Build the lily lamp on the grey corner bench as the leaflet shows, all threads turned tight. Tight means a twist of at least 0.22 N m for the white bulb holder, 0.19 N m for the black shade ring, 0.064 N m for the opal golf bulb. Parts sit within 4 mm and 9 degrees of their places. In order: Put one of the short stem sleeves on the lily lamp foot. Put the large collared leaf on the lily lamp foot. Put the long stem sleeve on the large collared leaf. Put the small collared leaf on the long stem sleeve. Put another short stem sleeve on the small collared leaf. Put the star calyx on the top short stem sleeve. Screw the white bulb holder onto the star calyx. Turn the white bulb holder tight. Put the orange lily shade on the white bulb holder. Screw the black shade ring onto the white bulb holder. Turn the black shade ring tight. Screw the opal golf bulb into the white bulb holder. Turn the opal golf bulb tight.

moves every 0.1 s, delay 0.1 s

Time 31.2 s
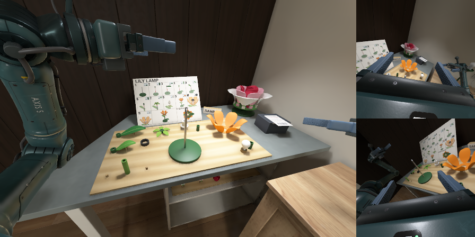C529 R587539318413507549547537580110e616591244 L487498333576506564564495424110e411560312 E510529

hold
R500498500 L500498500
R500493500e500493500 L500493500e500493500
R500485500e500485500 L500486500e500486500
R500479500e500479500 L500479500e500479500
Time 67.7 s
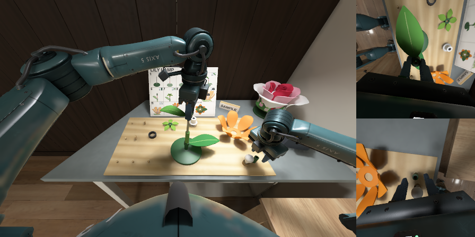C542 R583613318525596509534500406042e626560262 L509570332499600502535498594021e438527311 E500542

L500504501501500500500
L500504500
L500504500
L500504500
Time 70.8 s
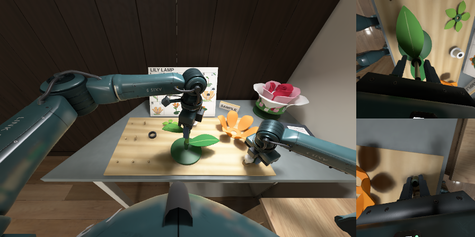C542 R584624318524597509534500406017e625563262 L509592332499600503536497593044e437538312 E500542

R499476500500499500500 L498477502500500500540
R494460502500495500500 L493465509500506501540
R488450503500489500500 L485460519501514503536
R482444504500476500500 L478469529503527506500
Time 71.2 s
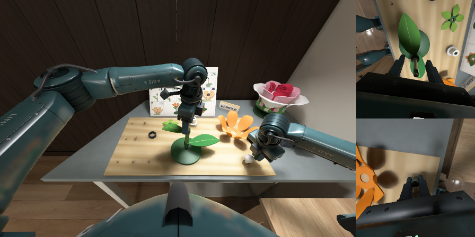C542 R583615319524597510537501407017e626561263 L508583333499600503538497592059e436533312 E500542

R478442505499463500500 L474483535505539507500
R477445506499455500500 L475502534507546508500
R478451506500451500500 L479515530508549507500
R478458505500450500500 L484523525510550506500
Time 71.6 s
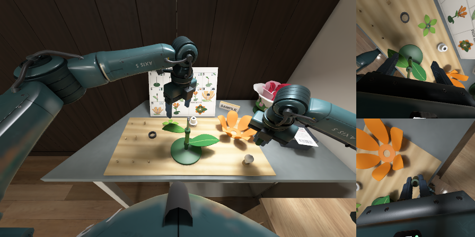C542 R575591321517597520576500434017e625555267 L498575346494599513578497562086e433528311 E500542

R475462505500449500500 L487524523511550504500
R471467505499449500500e493490516 L489524521511549501500
R468471506500450500500e492490518 L490523520510549499500
R464476506500450501500e489488521 L491524519510549498500
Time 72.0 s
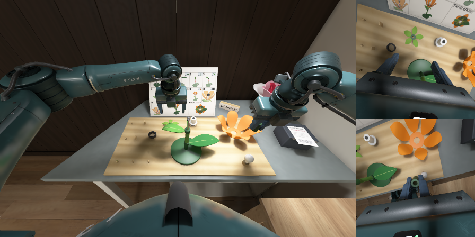C542 R564574322500597526600500502017e624551272 L492585357503595530600498494086e422534310 E500542

R460481505500450501500e485492525 L491525519510549496500
R460488505500454500500 L491525519509545495500
R461493505500458500500e479495527 L491524518507541494500
R457496506500459500500e475493529 L491527518505537494500
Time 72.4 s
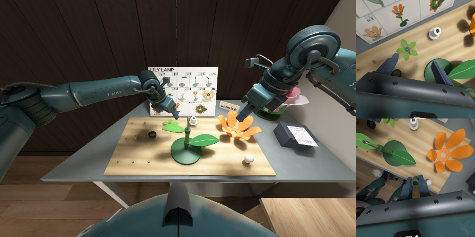C542 R549566325483597519575500566017e617547283 L488595365530590532574499432086e409543306 E500542

R449498507501457500500e466495534 L489534519504533494500
R443501508500459500500 L491537516503525495500
R442503508500469501500 L496531510502514497500
R451504507500481501500 L500519503
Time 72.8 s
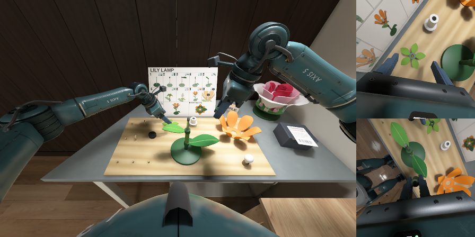C542 R525565328475597504517500598017e598546300 L484611373550585517533500406086e411557304 E500542

R466505505 L501508500
R480505503501498500500
hold
R499501501
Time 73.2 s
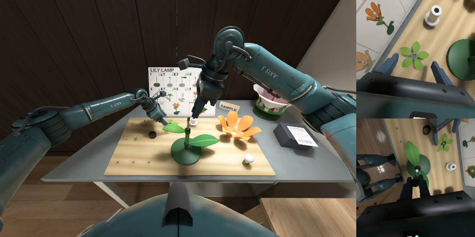C542 R512567329475597502506500600017e590546305 L484614373551584517532500405086e411558304 E500542

hold
R500500500
R498500501
R494500503
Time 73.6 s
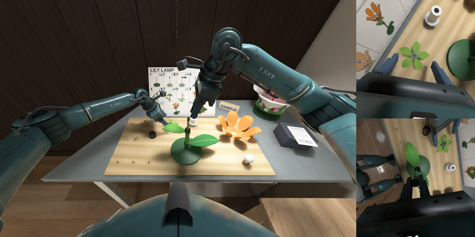C542 R512568330475597502506500600017e589546305 L484614373551585517532500405086e411558304 E500542

R490501504
R490501505500500501500
R492501504
R496503502
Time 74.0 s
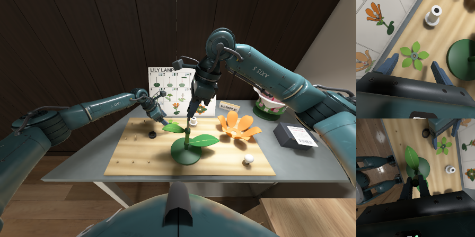C542 R508568331474597502506500600017e586546306 L484614373551585517532500405086e411558304 E500542

R499504500
R501504500
R501504500
R500504500
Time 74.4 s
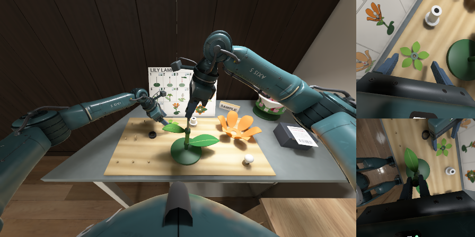C542 R507569332474596502506500600017e586547306 L484614373550585517532500405086e411558304 E500542

R500504500
R500504500
R500504500
hold
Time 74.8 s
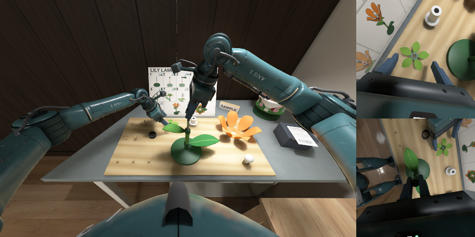C542 R507570332474596502506499600017e586547306 L484614373551585517532501405086e411558304 E500542

hold
R500503501
R500502501
hold
R499502501
R499502500
R499502499
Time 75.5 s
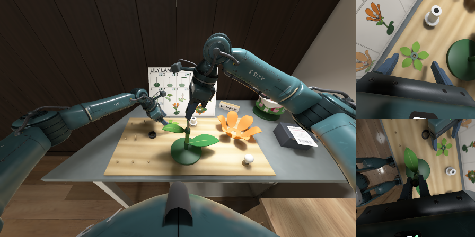C542 R507570332474596502506500600017e586547306 L484614373550585517532500405086e411558304 E500542

R500502498
R501502498
R502502499
R502502501
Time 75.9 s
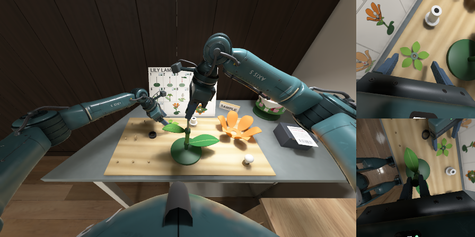C542 R507570331474596502506500600017e587547306 L484614373551585517532500405086e411558304 E500542

R501501502
R499500502
R499501501
R499502500
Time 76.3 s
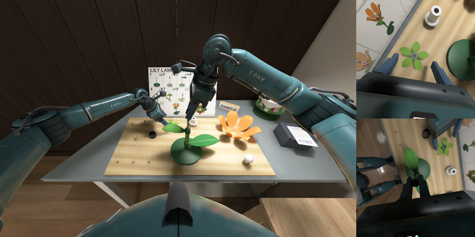C542 R507571332474597501506500600017e586547306 L484614373550585517532501405086e411558304 E500542

hold
R499501501
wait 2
R499512501 L502511503
R499524501 L505522504
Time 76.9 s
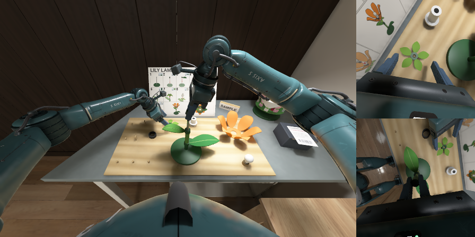C542 R507571332474597501506500600017e587548306 L484614373550585518532501405086e412559305 E500542

R499531501500500500500 L505526503
R500539501 L502522502500501500473
R500544501 L499515503
R499521501 L500505502
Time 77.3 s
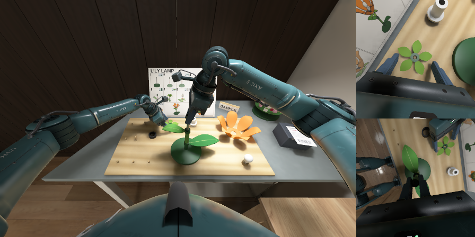C542 R508580332474597502506499600017e588553305 L486623375551585517531501405081e415563305 E500542

R499506500
R499503501500500500523
L501500500500500500495
L501500500
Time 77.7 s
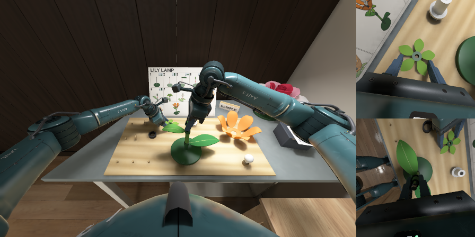C542 R507586332474597501506500600022e588555304 L485624374551585517531500405062e415563305 E500542

hold
hold
hold
R506490500 L501489500
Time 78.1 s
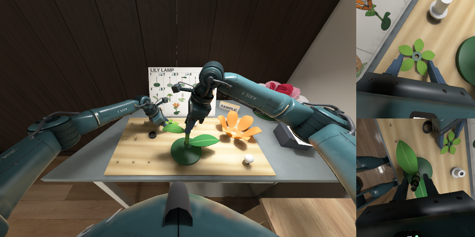C542 R507586332474597501506500600040e588555304 L485624374550585517531501405062e416563305 E500542

R514479500500500500515 L502475499
R528472503500502501500 L506459493
R541473508500506502500 L511449485500499500500
R551483514501512504500 L516443479500498500500
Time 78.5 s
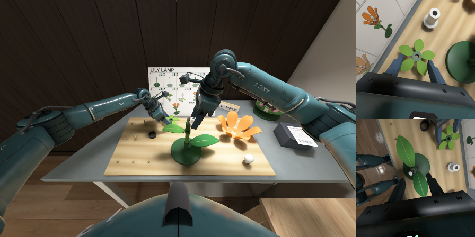C542 R515577333473596502508500600055e593552303 L487612372551584517531501405062e413559305 E500542

R556493519502518506500 L521442474
R555499520502522507500 L523443472499498500500
R551500519502523507500 L522444472499498500500
R549500519503523507500 L522443472500498500500
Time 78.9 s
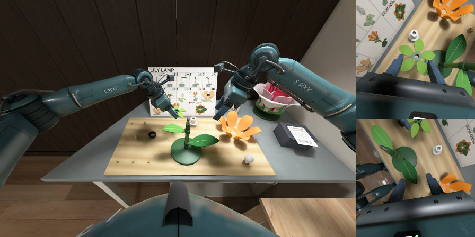C542 R538574340467593512534500594055e608551291 L496587361550585519534501406062e409547305 E500542

R549500519504521506500 L523446472500498500500e506466502
R549499519504518505500 L525458470e508471502
R546500517503514504500 L525474469500499500500e511481503
R537500513502509502500 L525488469
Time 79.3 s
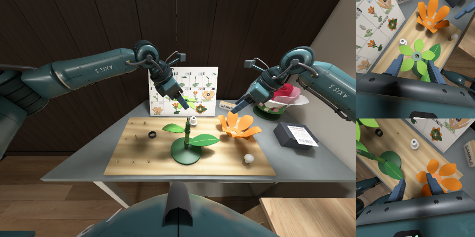C542 R558573348464589527560500580055e619552279 L506567349549585520537501407062e411534306 E500542

R527500509501504501500 L524499470
R514500505 L521505475
L516507481
L508504489
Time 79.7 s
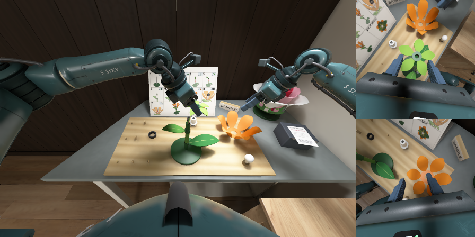C542 R568573352464588530564500577055e623551273 L516567336549584520537501407062e416530308 E500542

hold
L500500500
hold
L499501499
L490502496500499498500
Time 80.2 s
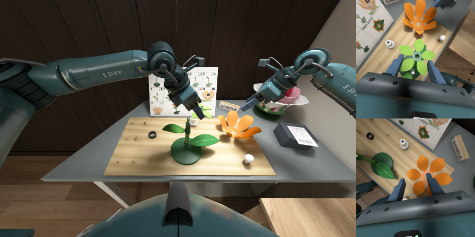C542 R568574352464588530564500577055e623551274 L517567335550584520537501407062e417531308 E500542

L480503492501499497500
L475502490501500496500
L478502490501500496500
L487503494
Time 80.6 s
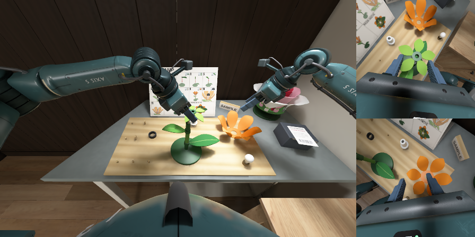C542 R568573352464588530564500577055e623551274 L509568332553582522538500407062e408533305 E500542

L495504498
L500504500
L500504500
L500504500
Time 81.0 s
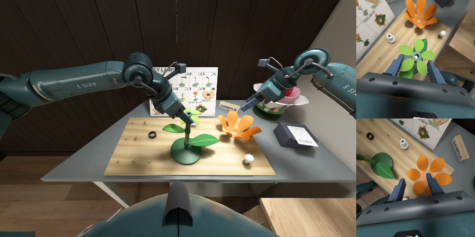C542 R568574352464588530564500577055e623551274 L506570331554581522538500407062e404535303 E500542

L500504500
L500504500
L500504500
hold
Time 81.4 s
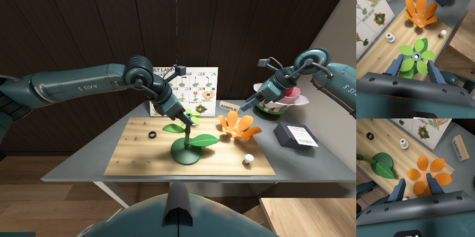C542 R568574352464588530564500577055e623551274 L506571331554581522538500407062e404535303 E500542

L500501500
hold
hold
L500508500
L500516500
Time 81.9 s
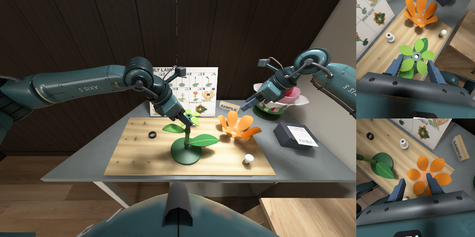C542 R568574352464588530564500577055e623551274 L506572331554581522538500407062e404536303 E500542

L500516500
L500511500
hold
L500502500500500500518
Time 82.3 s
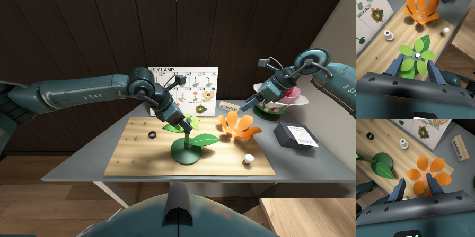C542 R568574352464588530564500577055e623551274 L507578331554581522538500407062e404539303 E500542

hold
hold
hold
hold
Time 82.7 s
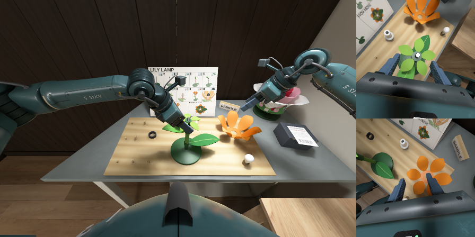C542 R568574352464588530564500577055e623551274 L507578331554581522538500407080e404539303 E500542

hold
R492505505500498499495 L492493497
R482511509499493499500 L483485495500500500475
R470517513498480497500 L468479497500499500500
R464521515497467494500 L458478501499498501500e469489477
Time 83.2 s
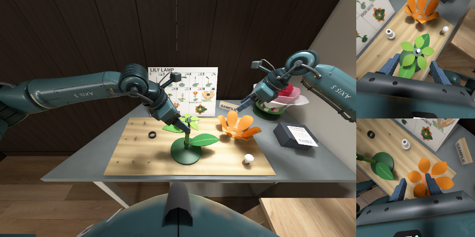C542 R561578355462589524553500585050e618553280 L500573330554581522538500408070e397537299 E500542

R464522515497458491500 L452485510499495502500e469493475
R469520513498454490500 L452493519498493503500e475497478
R473518512500452490500 L453500523497490504500e480498481
R476517512501451490500 L454501524497489504500
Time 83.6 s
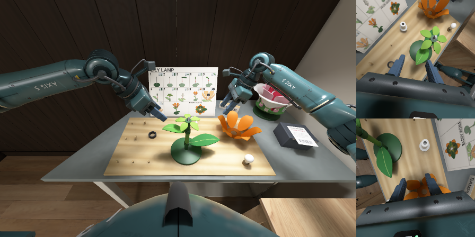C542 R549585360467594500500500600050e605554294 L482569335550583525545499411055e388535291 E500542

R477515512503451490500 L454501524498489504500
R478516513505451491500 L453501524497489504500
R477516514507451492500 L454501523497490503500
R476516516509451493500 L457500522498492503500
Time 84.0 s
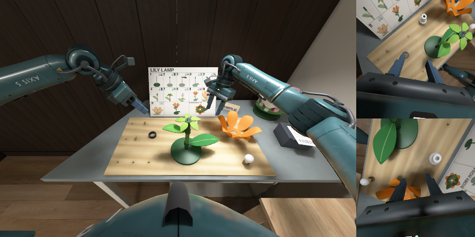C542 R539592365485598487435500576050e586551306 L462569345541587528559498419055e382535285 E500542

R472517518510451495500 L466500518499495502500
R469520520510453497500 L476500512
R468525521508461498500 L488500506
R470528518506471499500 L496500502
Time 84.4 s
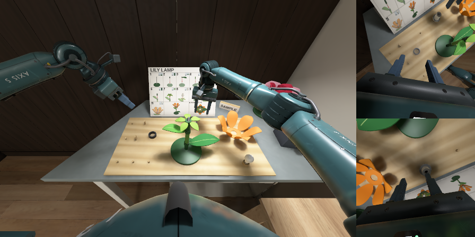C542 R525602374499600497401500511050e565550312 L449569352538588529564498423055e379536281 E500542

R481527511504484500500 L500500501
R492522505502494500500
R499513501
hold
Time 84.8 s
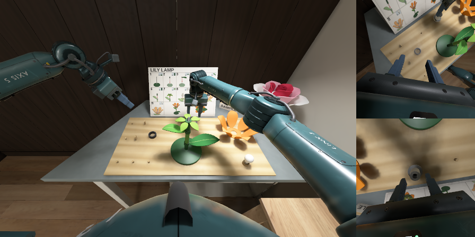C542 R520610377500600500400500496050e557552312 L449569352537588530564499423055e379536281 E500542

hold
hold
R501510500501500501500
R502519500
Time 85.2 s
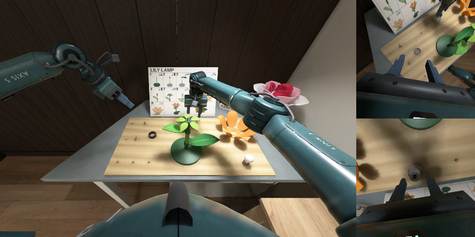C542 R520611377500600500400500497050e557553312 L449569352537588530564499423055e379536281 E500542

R502522499
R500518500501500500471
R500510500
R500504500
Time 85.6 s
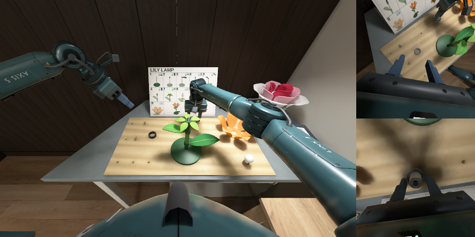C542 R521619377499600502400499497043e558557311 L449569352537588530564499423055e379536281 E500542

hold
hold
hold
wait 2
R500490500
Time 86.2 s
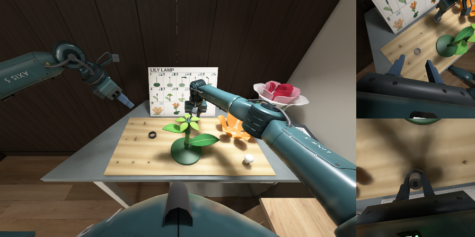C542 R521619377499600502400500497029e558557311 L449569352537588530564499423055e379536281 E500542

R499477499500499501500
R497462493500497501500
R495453485500493500500
R492448477500486499500
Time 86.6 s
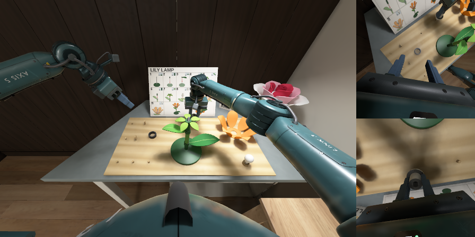C542 R520608375499600502400499494029e564552311 L449569352537588530564499423055e379536281 E500542

R489447471499479500500
R487447467499472500500
R487446466500468500500
R486447466500467500500e509471498
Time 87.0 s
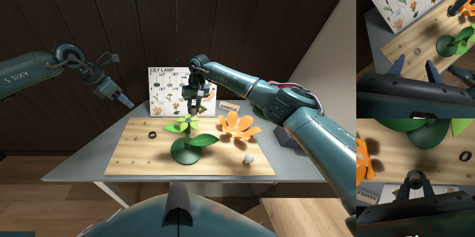C542 R515586363499600502408500461029e571542311 L449569352537588530564499423055e379536281 E500542

R486448467500468500500e505463498
R488453470499473499500e501464497
R490460472499480499500e501465495
R489475473499487500500e501476496
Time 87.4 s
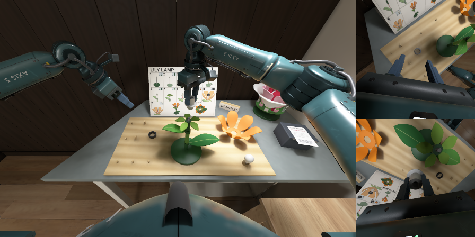C542 R510566349499600501431501427029e573528310 L449569352537588530564499423055e379536281 E500542

R489489473500492500500e503489497
R491500476
R493505481
R496504489
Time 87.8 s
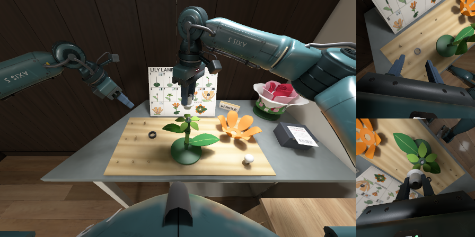C542 R507561340500600502439501421029e574525309 L449569352537588530564499423055e379536281 E500542

R498502496
hold
hold
R503501495
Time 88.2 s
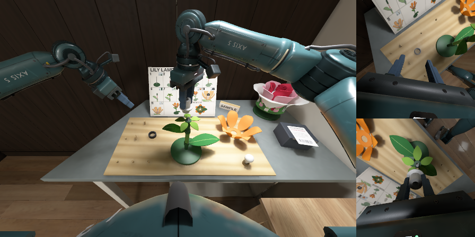C542 R506562337499600501439501421029e574525309 L449569352537588530564499423055e379536281 E500542

R505503489
R506503488499500500500
R504503489
R503504494
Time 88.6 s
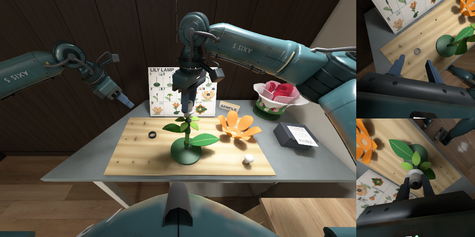C542 R508564332499600500439500421029e577526308 L449569352537588530564499423055e379536281 E500542

R501504498
R500504500
R499504500
R500504500
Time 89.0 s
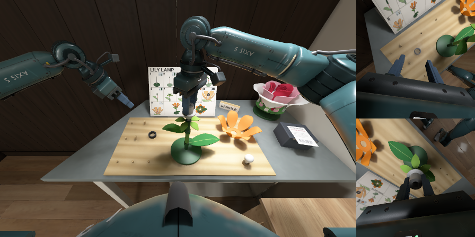C542 R508565332499600500439500421029e578527308 L449569352537588530564499423055e379536281 E500542

R500504500
R500504500
R500504500
hold
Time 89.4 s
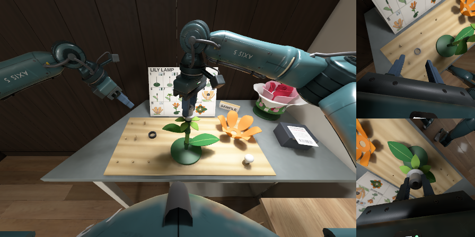C542 R508567332499600500439500421029e578528308 L449569352537588530564499423055e379536281 E500542

hold
hold
R500502500
R500504500
R500505500
